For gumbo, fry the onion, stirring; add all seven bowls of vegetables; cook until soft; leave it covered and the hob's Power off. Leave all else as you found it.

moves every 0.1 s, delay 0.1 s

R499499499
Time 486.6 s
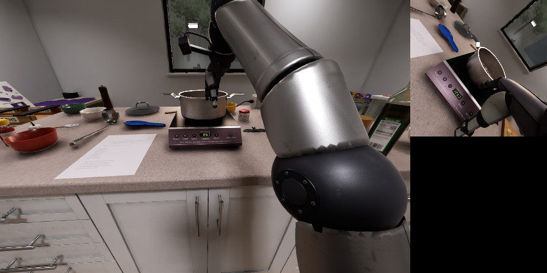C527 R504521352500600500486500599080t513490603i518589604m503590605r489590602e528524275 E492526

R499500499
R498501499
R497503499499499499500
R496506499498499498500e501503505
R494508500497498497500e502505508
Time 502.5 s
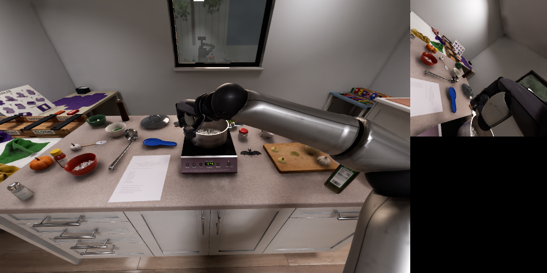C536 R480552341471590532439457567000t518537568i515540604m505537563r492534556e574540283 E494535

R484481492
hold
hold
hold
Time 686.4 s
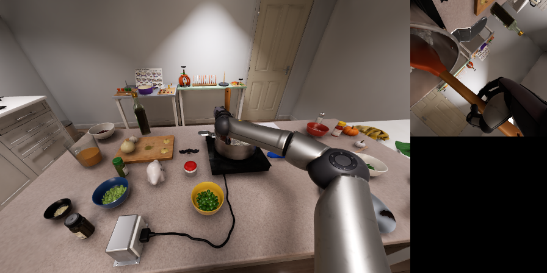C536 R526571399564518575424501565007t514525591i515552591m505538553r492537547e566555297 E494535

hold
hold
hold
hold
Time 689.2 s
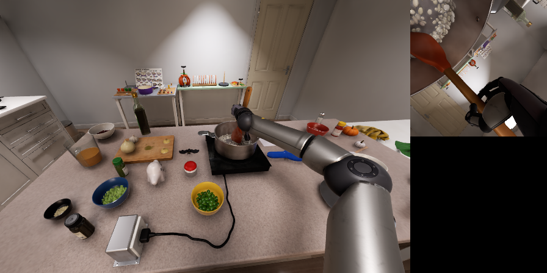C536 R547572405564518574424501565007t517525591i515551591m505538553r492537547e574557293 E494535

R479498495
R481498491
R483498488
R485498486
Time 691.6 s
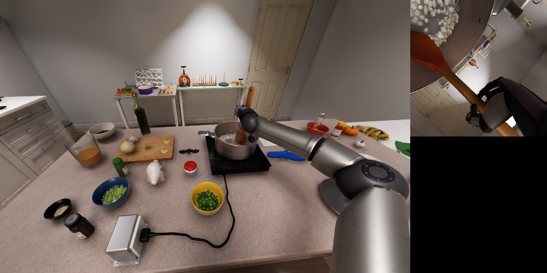C536 R550571403564518574424501565007t515525591i515552591m505538553r492537547e577556291 E494535

R482499522
R476499518
R469498511
R465498503t500523486
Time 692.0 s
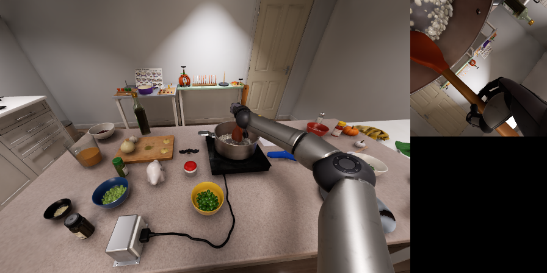C536 R545571410564518574424501565007t515525591i515552591m505538553r492537547e569557296 E494535

R462499493e485500507
R462499485
R464499475
R467498467
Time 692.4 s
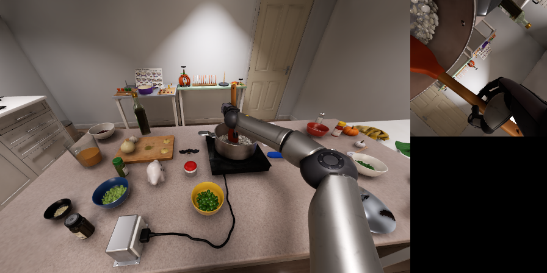C536 R534572409564518574424501565007t512525590i515552591m505538553r492537547e563557298 E494535

R474498460
R483498455
R495499454
R506499455e531497481
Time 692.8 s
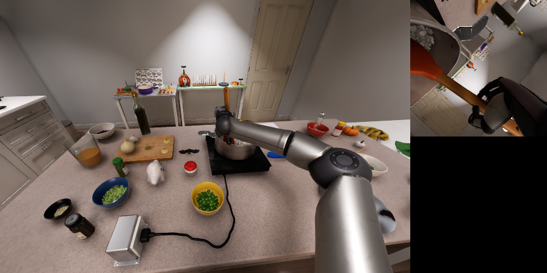C536 R526571397564518575424501565006t511525590i515552591m505538553r492537547e566554296 E494535

R518498460t506522487
R527498466
R535498476
R541499485
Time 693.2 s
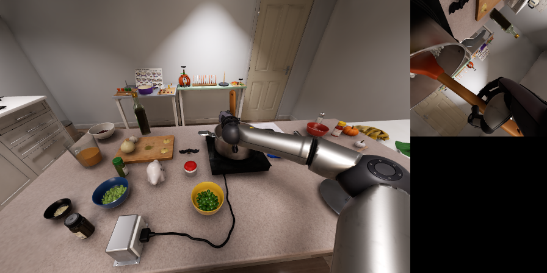C536 R532571385564518575424500565007t512525591i515552591m505538553r492537547e576553290 E494535

R544499497
R545499508
R543499519
R539499528
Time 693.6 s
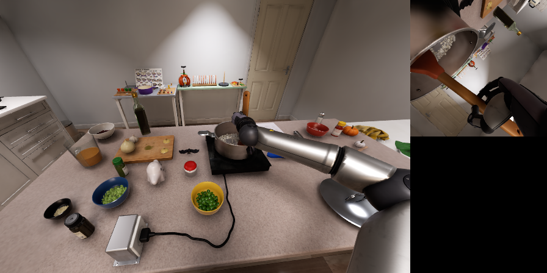C536 R545571385564518575424501565007t512525591i515552591m505538553r492537547e585555284 E494535

R532499536
R525499542
R514499545
R504499546
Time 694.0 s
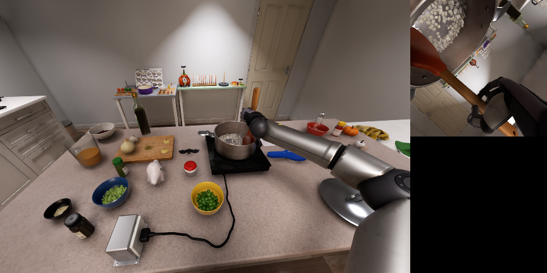C536 R556571396564518574424501565007t512525590i515552591m505538553r492537547e585556285 E494535

R492499544
R482499540
R472498533e459506527
R464498524
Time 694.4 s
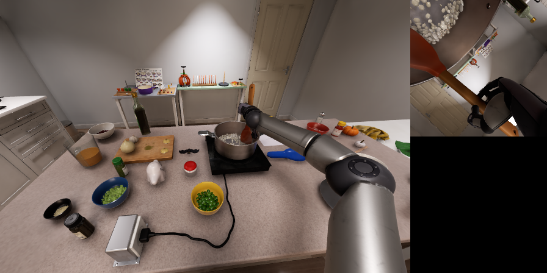C536 R554571410565518574424501565007t512525590i515552591m505538553r492537547e574556293 E494535

R458499513
R455499502
R455499489
R457498479
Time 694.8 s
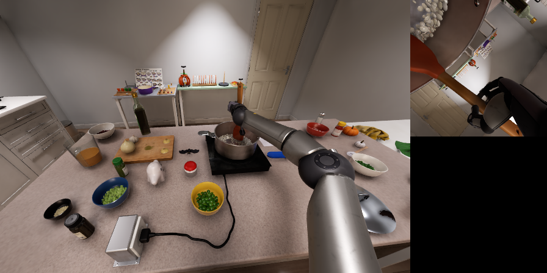C536 R542572414565518574424501565007t512525591i515552591m505538553r492537547e563558299 E494535

R463498470
R470498464
R480498460e519493489
R488499461
